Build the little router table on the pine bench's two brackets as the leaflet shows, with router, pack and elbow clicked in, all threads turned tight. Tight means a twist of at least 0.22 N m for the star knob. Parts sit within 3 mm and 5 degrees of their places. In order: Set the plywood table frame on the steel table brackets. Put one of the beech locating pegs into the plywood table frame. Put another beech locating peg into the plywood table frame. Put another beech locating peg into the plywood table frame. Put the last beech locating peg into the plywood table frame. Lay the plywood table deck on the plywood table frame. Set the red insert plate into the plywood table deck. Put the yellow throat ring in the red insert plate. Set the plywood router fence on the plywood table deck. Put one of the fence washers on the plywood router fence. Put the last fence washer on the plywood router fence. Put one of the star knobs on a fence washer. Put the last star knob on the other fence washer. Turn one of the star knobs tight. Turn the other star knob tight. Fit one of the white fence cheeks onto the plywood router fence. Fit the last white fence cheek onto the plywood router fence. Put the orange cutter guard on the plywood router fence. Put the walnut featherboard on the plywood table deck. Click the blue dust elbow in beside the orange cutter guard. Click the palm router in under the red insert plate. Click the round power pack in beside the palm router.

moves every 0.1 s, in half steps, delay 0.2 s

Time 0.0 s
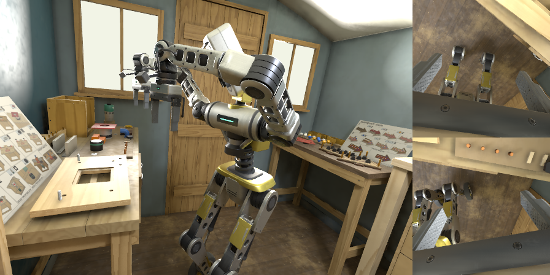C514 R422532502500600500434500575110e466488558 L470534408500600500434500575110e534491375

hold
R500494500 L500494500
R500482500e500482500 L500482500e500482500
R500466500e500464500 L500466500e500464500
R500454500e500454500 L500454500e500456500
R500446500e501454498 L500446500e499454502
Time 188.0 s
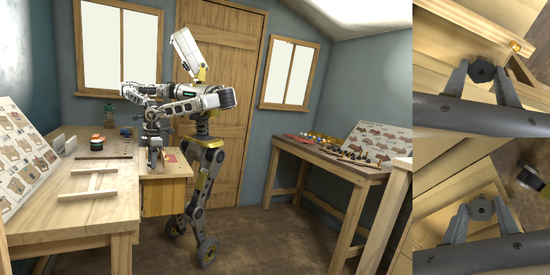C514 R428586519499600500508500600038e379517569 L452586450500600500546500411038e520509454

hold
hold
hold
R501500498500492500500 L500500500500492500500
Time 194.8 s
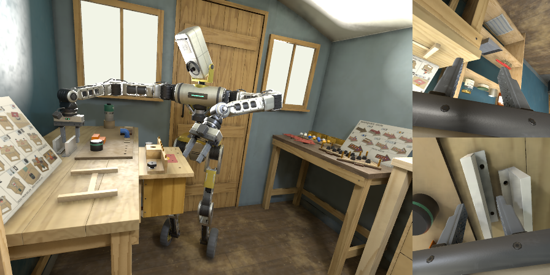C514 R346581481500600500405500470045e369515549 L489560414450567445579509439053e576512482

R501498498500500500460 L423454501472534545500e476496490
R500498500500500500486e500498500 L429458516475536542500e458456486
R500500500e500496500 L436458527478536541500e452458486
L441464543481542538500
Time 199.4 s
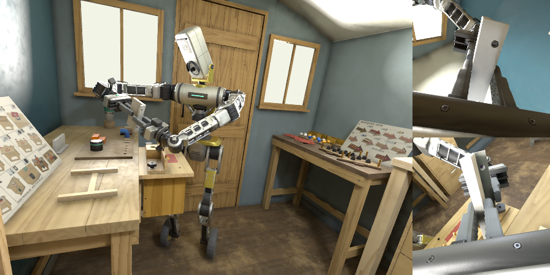C514 R426536469584539461454510412011e365516561 L429538466415464539454510412027e529526480

hold
hold
R500500500500500500527
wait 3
R495498502
R475488512
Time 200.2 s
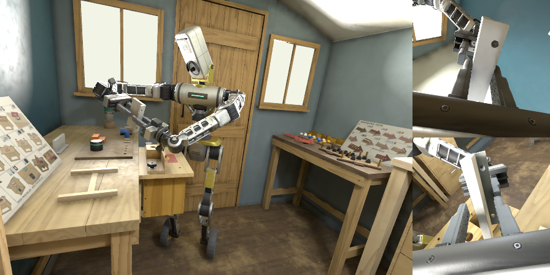C514 R426536469584539461454510412038e365516561 L429538466415464539455510411027e529526480

R448482522501500503500 L502502494
R425486527509502511500 L509512474501494492500
R409498524516506520500 L514526448505486480500
R402516519521510526500 L506530415510474465500
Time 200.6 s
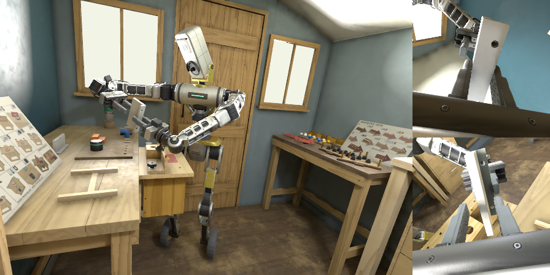C514 R416533473582542462453510412038e365515566 L430540463414466538456511411027e530526479

R398530514524514529500 L495530392517466457500e510466495
R395536510524518529500 L494522382524458455500
R396540509524520529500 L501514380529454459500
R398542507524520529500 L512502384534450467500
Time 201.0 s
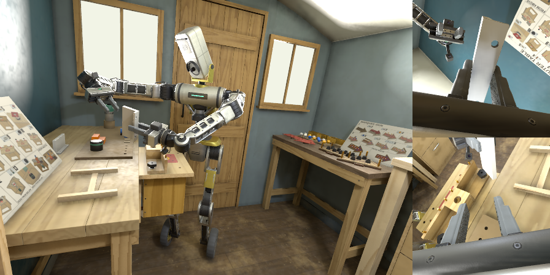C514 R394538477567564463442514419038e364513568 L430546442401490513484531406027e532520478

R398542507524520529506 L518494392538450475500
R398544507523522527500e501486484 L520490403543450481500e505478498
R397544509523522527500 L523488415544450488500e504460499
R397542509524522527500e505492474 L527484429545448492500e503452503
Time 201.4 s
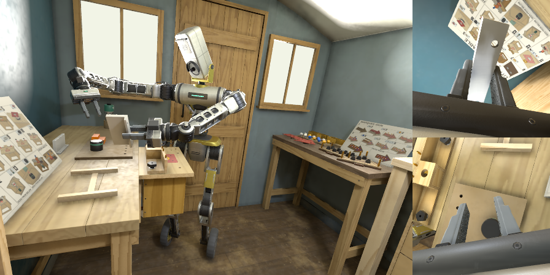C514 R371548479547582467428514432044e365512566 L433545419403512478525555421027e535512477

R399546510524522527500 L528486444546450497500e502456505
R399550510526522528500 L527492458548452502500e505468504
R400544508526522528500 L528486467549452506500
R408546511526524528500 L527492484550454509500
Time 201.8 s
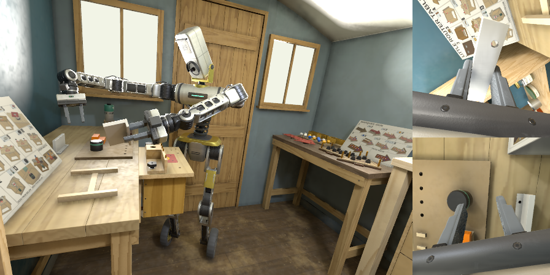C514 R349557481524594478415509447044e366511559 L439542406418527450550576459027e535503478

R418548512527522526500 L527496495549454511500
R439544511524518521500 L526496505547454510500e511498498
R463534509519514517500 L523498514547454512500
R484520505511508510500 L520500528549454512500
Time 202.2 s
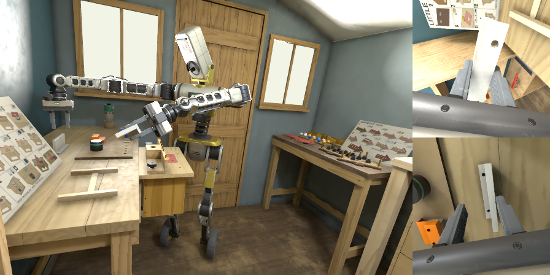C514 R332567484505600495407503463044e370512546 L445541404435544438550586508027e540504477

L521504539548454514500
L519506549548454514500
L518506559547452512500
L519506568547452512500e496474505
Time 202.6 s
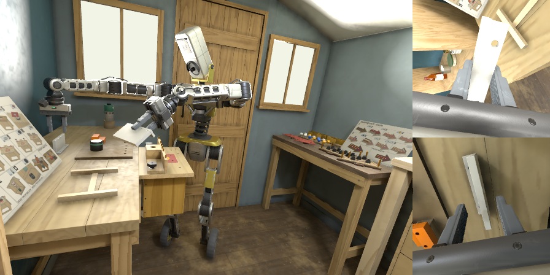C514 R330569484500600500406500466044e371512543 L449542412452561437531579553027e540500478

L518508576545450511500e496472507
L520508583543448510500e496474507
L520506589544448509500e492478506
L523506593542446508500e496482505
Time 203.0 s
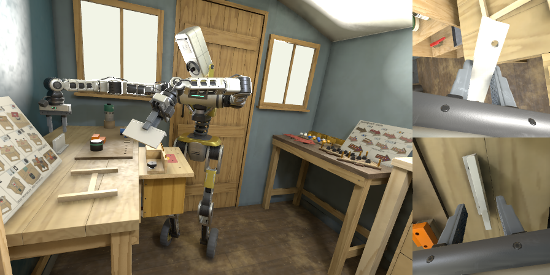C514 R330569484500600500406500466044e371512543 L453543428468577445499558582027e539495479

L523506594538444507500e492482506
L525508593534442505500
L524506591532440505500
L524510584530438504500
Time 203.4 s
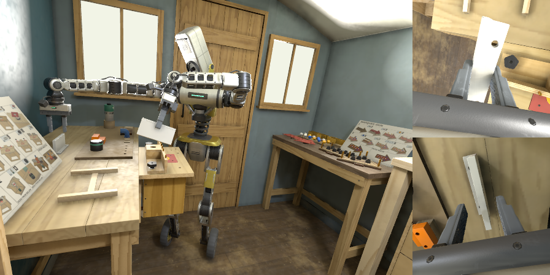C514 R330569484500600500406500466044e371512543 L458544448484590459461532586027e539491480

L522512577527436503500e490490505
L520516570524436504500e490494503
L515520560521434505500e491502501
L509526548519434506500e490508499
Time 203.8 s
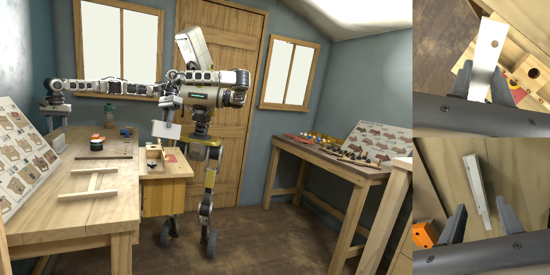C514 R330569484500600500406500466044e371512543 L463547465497596473424515563027e537489481

L505532540517434506500
L500538532516434508500
L494546523516434508500
L488550515516436508500
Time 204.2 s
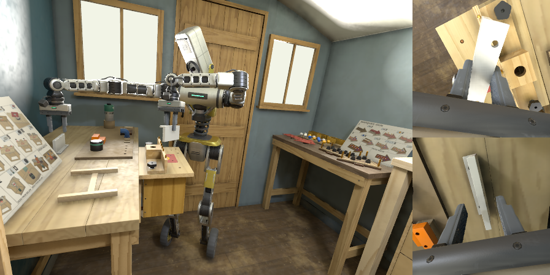C514 R330569484500600500406500466044e371512543 L465553474502599486402505520027e535493480

L486552510514440507500e487528495
L486548504511450506500
L489538502507462504500
L496520501503480503500
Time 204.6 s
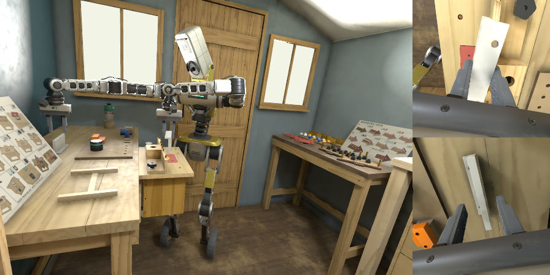C514 R330569484500600500406500466044e371512543 L462564476501600498403501477027e533499479

hold
hold
L500498500500500500500
R500504500 L502502494
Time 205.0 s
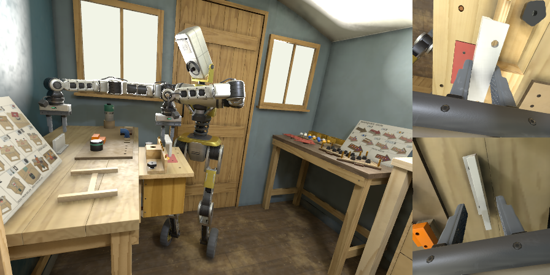C514 R330569484500600500406500466044e371512543 L461567476500600500405500468027e533501479

R499520502500502500500 L508516471
R501534504 L511528449498500499500
R501540503 L513532443
R500538500 L510528453
R500536500 L500522470
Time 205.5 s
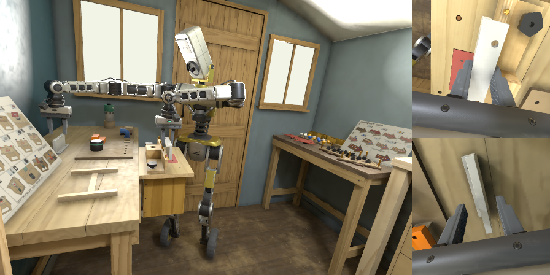C514 R330574485500600500406500467044e371515544 L463571469500600499405500468027e534505478

R500532500 L490516486
R500518500 L491512497
R500504500500500500460 L498512499498500499500
R500500500500500500460 L502512501
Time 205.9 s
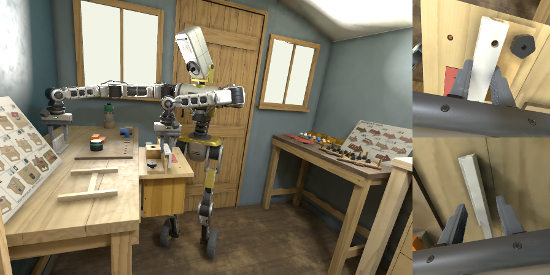C514 R330582485500600500406500467044e371518543 L463576463500600499405500468027e532508478

R500500500500500500460 L500512500
R500500500500500500486 L498516499
L500516500
L500510500
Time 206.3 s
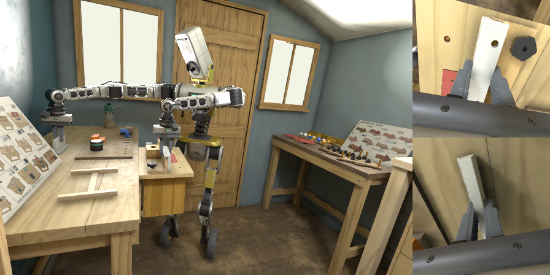C514 R330582485500600500406500467011e371518543 L463579463500600498405500468027e532509478

R499498502
R499490502
R500480500
R501474498
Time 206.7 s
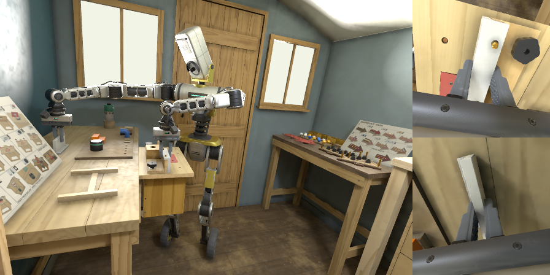C514 R330581485500600500406500467011e371518543 L463581463500600498405500468027e532510478

R500476500
R499486502
hold
hold
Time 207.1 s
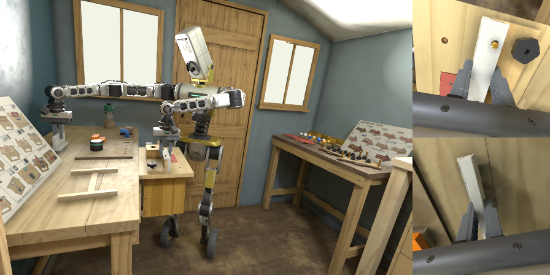C514 R330577485500600500406500467011e371516544 L463581463500600498405500468027e532510478

R503496497 L500500500500500500515
R517476489500502494500
R534456480498504487500
R558448471494506479500e502478494 Le502500501
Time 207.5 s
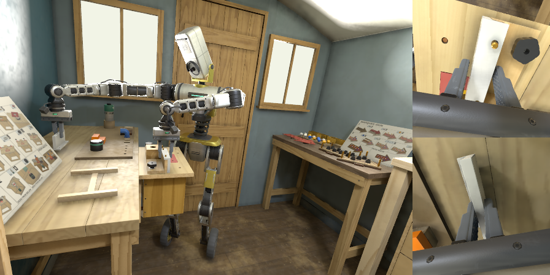C514 R332573483503600500405503468011e371515543 L463581463500600498405500468042e532510478

R580452464493510472500e502480494
R593460462495512466500 Le497492501
R599466464497512465500 L500496500
R601470469500512464500 L500472500502500501500
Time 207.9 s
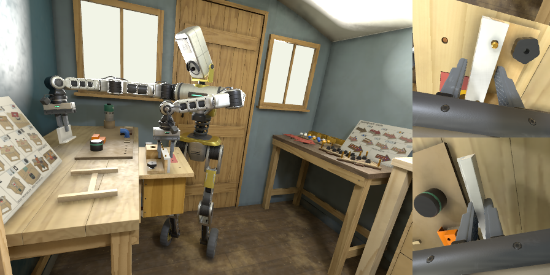C514 R347565477521598495405519473011e372512542 L463581463500600498405500468042e531509478

R605472472502512463500e504500495 L499446502502500505500
R606472479505512461500e503504499 L496434507506504525500
R607472484507512462500e497508501 L492434512509508548500
R607472490510510463500e499510504 L495446515510510558500
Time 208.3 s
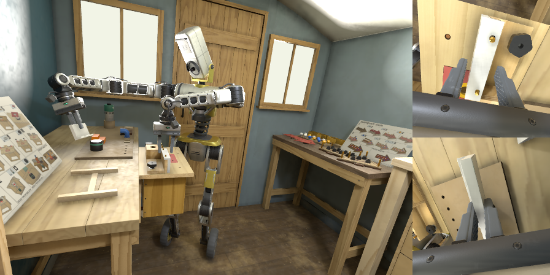C514 R369558471546589493412544482011e372512541 L462571464492600501405493469042e536505478

R608468495513508462500e501510503 L497456520506510561500
R608466501514506460500e499514502 L498468525504510563500
R606464507516506459500e498512506 L498472525504508563510
R602462512520504460500 L496476524504506563500
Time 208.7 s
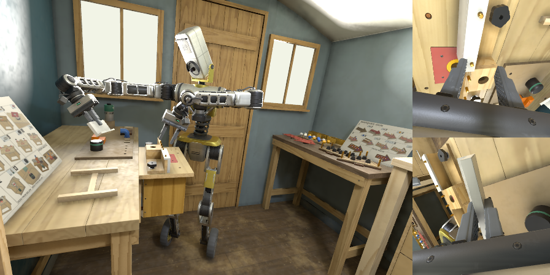C514 R395551470571570497430571494011e372515541 L461560468445583508418448476042e559511477

R600462517522502459500 L494476523503504565500
R597462520524498462500 L492478523503502565500
R590464520523496464500 L490478522502500562500
R575472515517496470500 L485478520500496561500
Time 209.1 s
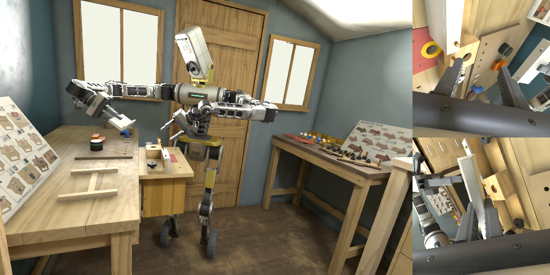C514 R414544473586550506450586506011e372518542 L460556473416554511445420476052e576527483

R556482509512496479500 L482476517499494563500
R530490504506498489500 L474474514498490563500
L468474512494486561500
R498500499501500498500 L461472508491482558500
